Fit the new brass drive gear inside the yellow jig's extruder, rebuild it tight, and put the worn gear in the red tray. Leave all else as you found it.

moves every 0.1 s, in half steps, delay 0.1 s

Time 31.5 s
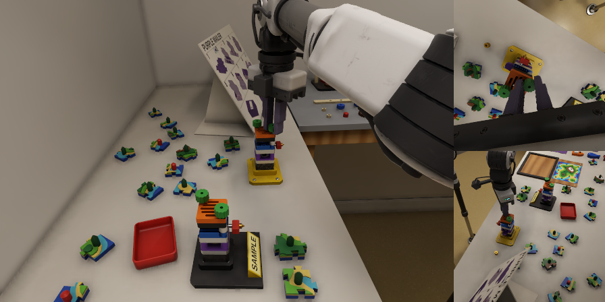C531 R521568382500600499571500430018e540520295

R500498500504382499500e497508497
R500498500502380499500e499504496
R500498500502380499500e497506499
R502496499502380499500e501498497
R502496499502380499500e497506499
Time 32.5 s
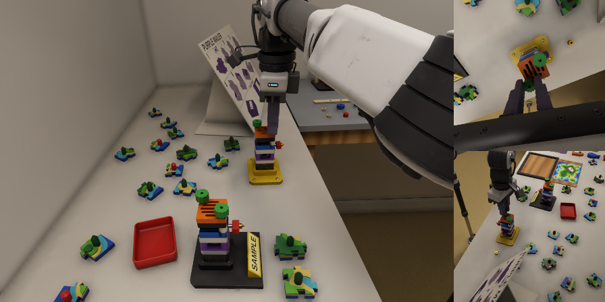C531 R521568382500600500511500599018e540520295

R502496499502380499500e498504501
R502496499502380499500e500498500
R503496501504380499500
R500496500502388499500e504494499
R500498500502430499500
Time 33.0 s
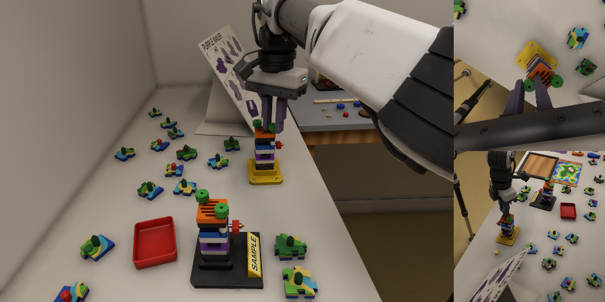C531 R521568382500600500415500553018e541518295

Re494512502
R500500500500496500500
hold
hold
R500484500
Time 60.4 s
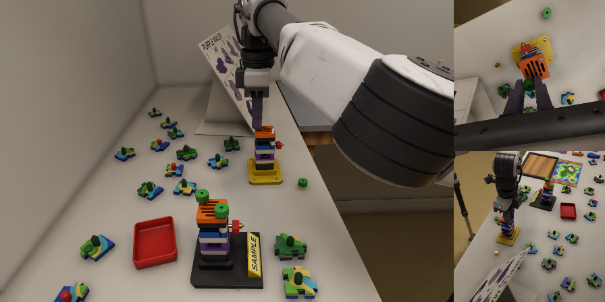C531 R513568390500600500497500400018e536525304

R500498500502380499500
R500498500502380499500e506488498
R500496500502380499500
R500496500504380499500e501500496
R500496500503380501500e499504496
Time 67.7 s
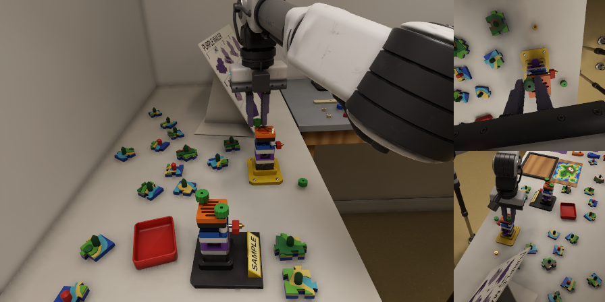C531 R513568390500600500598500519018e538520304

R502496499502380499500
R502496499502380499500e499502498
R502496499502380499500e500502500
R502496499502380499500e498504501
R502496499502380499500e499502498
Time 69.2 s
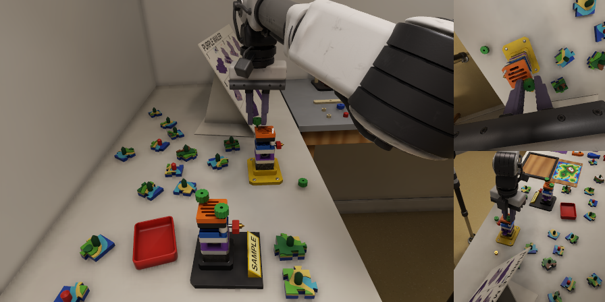C531 R514567390500600500401500516018e538519304

R500498500
R500484500
R503468501500502500500
R508460506500512500500
R519462513500528500500
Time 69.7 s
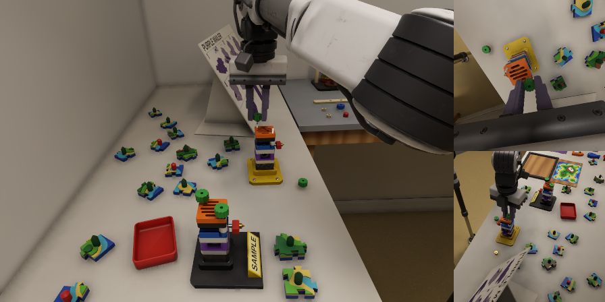C531 R514564390500600500401500517018e539518304

R540478525500556500500
R556498534498580501500
R564522540498592501500
R564544542500594500500e480542530
R554574537500580500500e477556525
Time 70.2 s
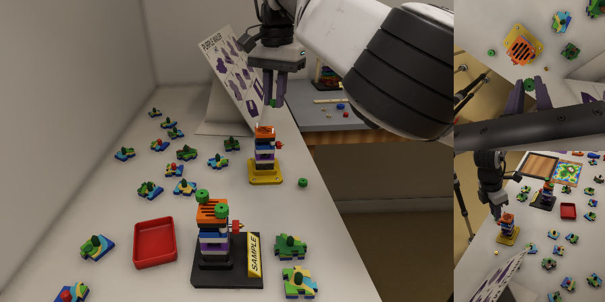C531 R525560397500600499426500567018e538519310

R540596527500560500500
R524598515500534500500
R508590506500514500500
R501578502
R500566500
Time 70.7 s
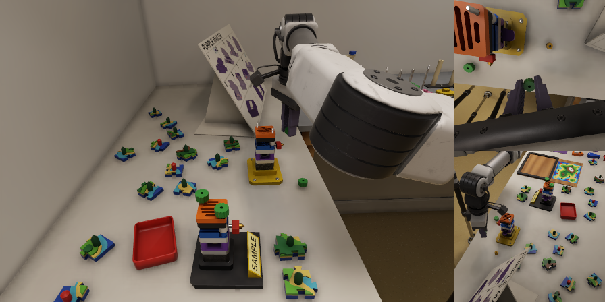C531 R534584403500600499465500594018e533532314

R500548500
R499532498
R500520500
R500516500
hold
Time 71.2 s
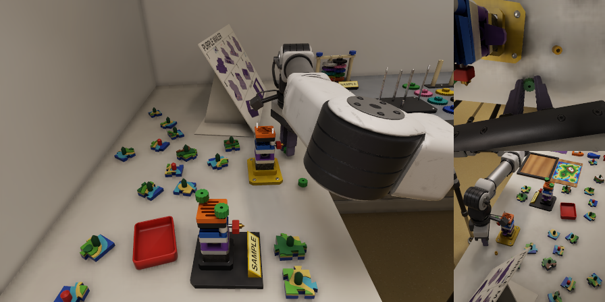C531 R534596403500600500465500594018e532538313

hold
R500504500500500500536
hold
hold
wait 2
R500498500
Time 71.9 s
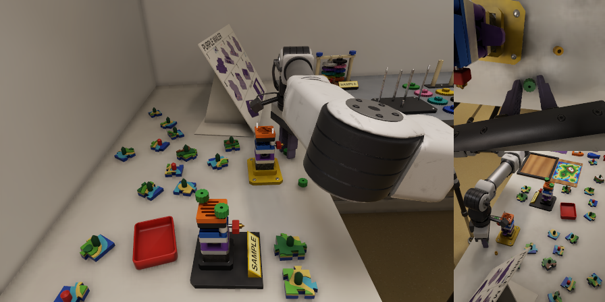C531 R534597403499600500465500594034e532538313

hold
hold
R500498500
R500484500
R500466500
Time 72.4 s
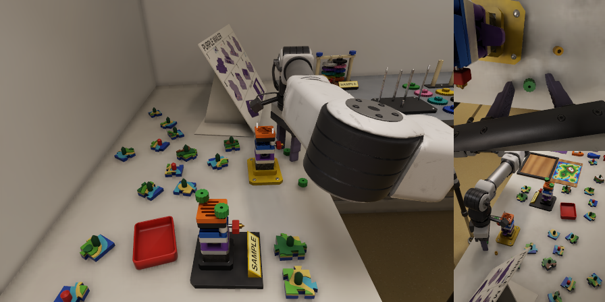C531 R535596403500600500465500594054e532538313

R500444500
R500428500e506474500
R499420498
R499420496499502498500
R491416492500506500500
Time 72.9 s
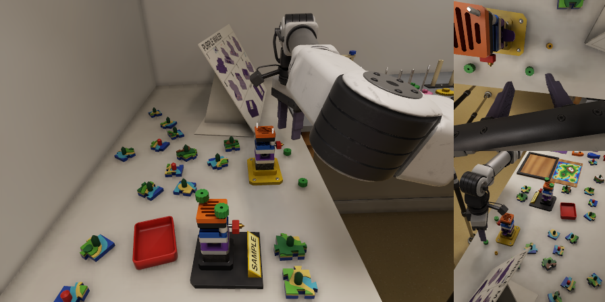C531 R534579403500600500466500594054e533532314

R482416483500512500500
R465430463500520500500
R449450447500530500500
R437476439500536500500
R437500439498536501500
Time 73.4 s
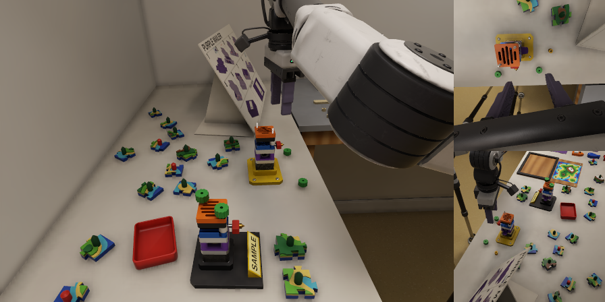C531 R525561394500600500484500599054e536524309

R456528456498526501500
R478548478500514500500
R492562494e491538486
R497566499e491538492
R500558500e494530494
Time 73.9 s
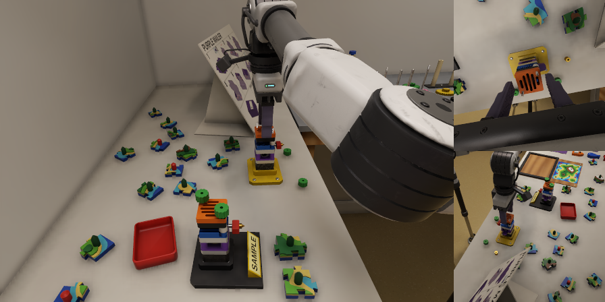C531 R517571386500600500500500600054e535532300

R500546500e495522497
R500530500
R500518500
hold
hold
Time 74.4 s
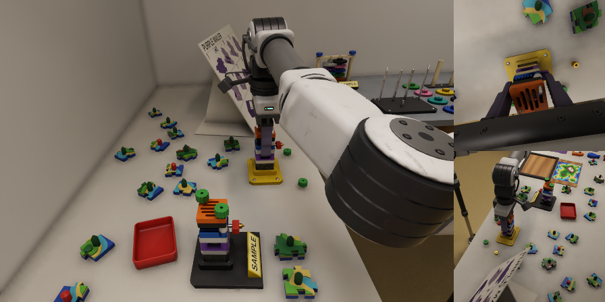C531 R517581386500600500500500600054e533537299

hold
R500500500500500500460
R500500500500500500460
R500500500500500500460
R500500500500500500460
R500500500500500500490
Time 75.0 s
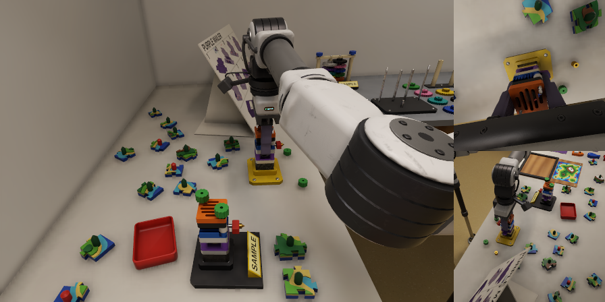C531 R517581386500600500500500600042e533537299

R500500500500500500490
R500498500500500500490
R500492500
R500484500
R500478500
R500470500
R502460499
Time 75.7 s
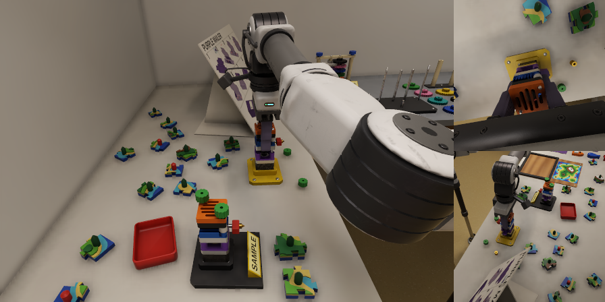C531 R517578386500600500500500600041e534536299

R502454499
R502452499
R502456499
R502464499
R500478500
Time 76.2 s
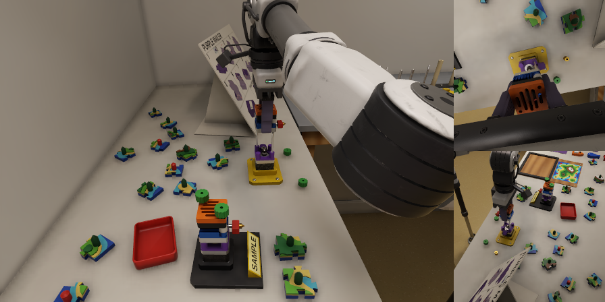C531 R517566386500600500500500600041e535530300

R501490502
hold
hold
hold
R492500496500502500500
R482500491500506500500
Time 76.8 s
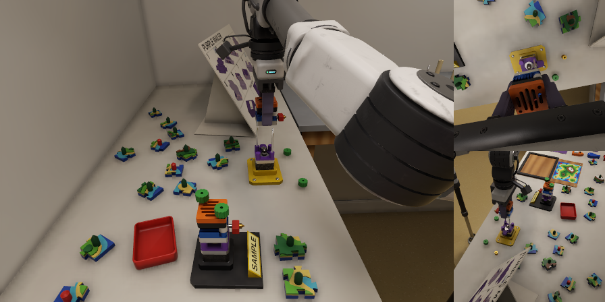C531 R517563386500600500500500600041e535528301

R469500483500510500500e503494491
R456500475500516500500e508484485
R441498467500522500500e506490485
R431498464501524502500e501504489
R429506463499524503500
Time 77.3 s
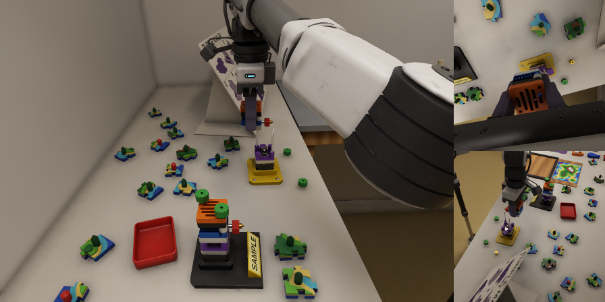C531 R508563381500600500513500599041e536527298

R433516463498524501500
R444534470500520500500
R456554477501514502500
R472568484501510502500
R484574490500506500500
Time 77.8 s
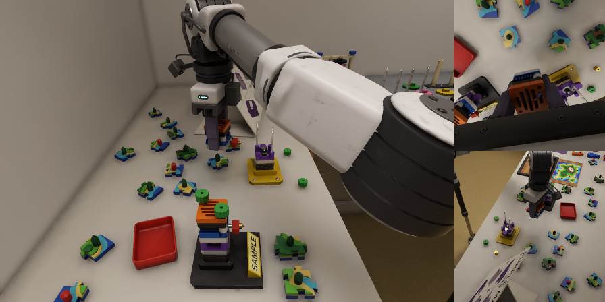C531 R491571372500600500532500595041e535532296

R493574498
R498568501
R500560500
R500550500
R500536500
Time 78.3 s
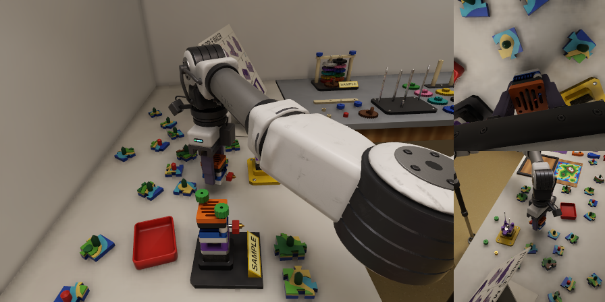C531 R489590371500600500534500594041e534542293

R500524500
R500516500
R500512500
hold
hold
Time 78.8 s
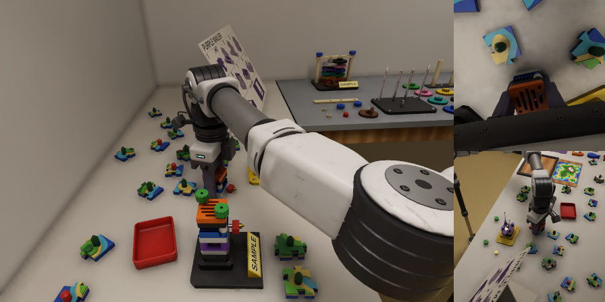C531 R489597371500600500534500594041e534545293

R500500500
hold
hold
hold
R500500500500500500525
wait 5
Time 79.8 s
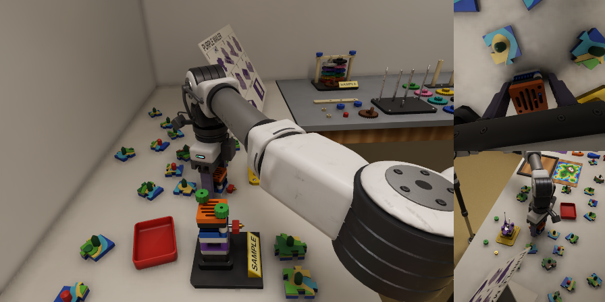C531 R489597371500600500534500594066e534545293

R500494500
R500480500
R500462500
R502442499
R502428499
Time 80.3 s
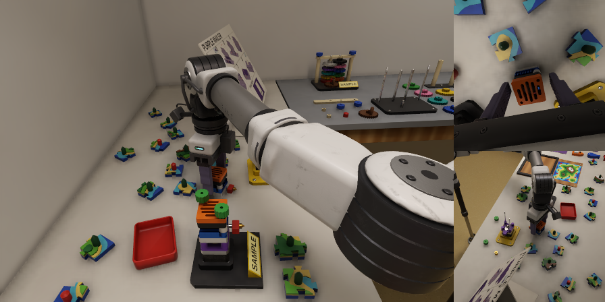C531 R489591371500600500534500594066e534543293

R503420501500502500500
R508418504498504501500
R516416510500508500500
R532420519500514500500
R554434529500524500500
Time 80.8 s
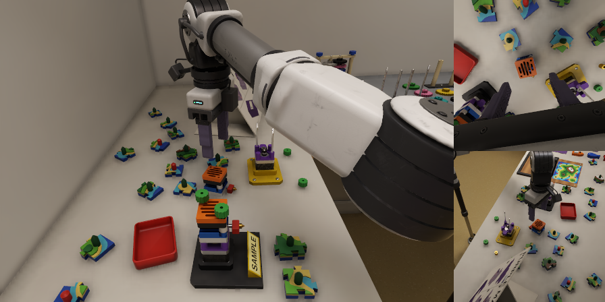C531 R492569372500600500538500592066e535532296

R576452540500534500500
R592476548500540500500
R590498548497540499500
R572516539499532498500e492514515
R549534526500522500500
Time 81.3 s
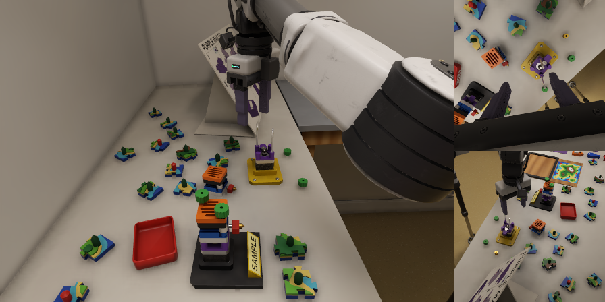C531 R513561384500600500566501575066e536526300

R523552511
R506564504
R498570501
R497566499
R499554498
